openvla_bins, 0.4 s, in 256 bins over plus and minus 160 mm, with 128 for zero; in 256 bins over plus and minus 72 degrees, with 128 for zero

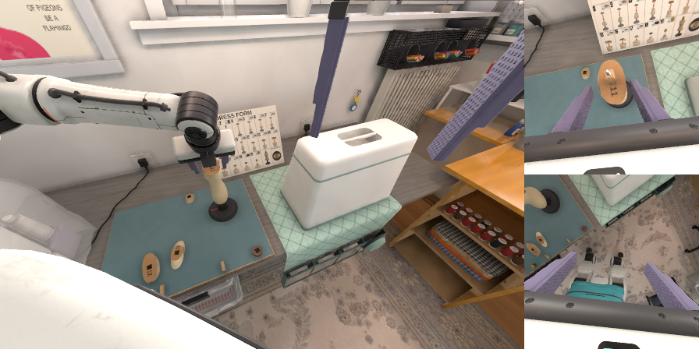R 138 -48 215, 0 71 70, 94 25 -25, 128. L -158 -24 537, -20 29 94, 94 -21 26, 71. Base. Camera 633, 0 -71 -70

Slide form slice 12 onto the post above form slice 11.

128 128 128 128 128 128 255 104 183 146 122 151 149 211 128 128 128
